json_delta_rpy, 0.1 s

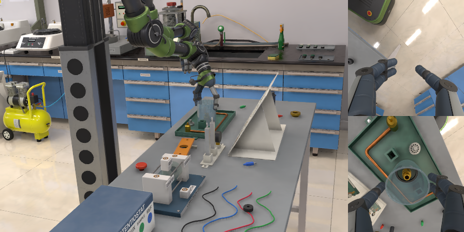R 343 162 96, -1 0 -100, -75 66 0, 88, tips 0 -51 145, 12 54 147, -12 54 147. L 182 620 150, 0 0 -100, -47 88 0, 38, tips 0 29 145, 12 -27 146, -12 -27 147. Base. Camera 541 -1614 651, -18 93 -32, 98 17 -5

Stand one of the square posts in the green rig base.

{"right": {"position": {"x": 1.8, "y": -8.7, "z": 13.7}, "rotation": {"roll": -0.1, "pitch": 0.1, "yaw": 1.5}, "grip": 0.80, "middle": {"middle_x": 0.0, "middle_y": -0.9, "middle_z": 0.1}}}
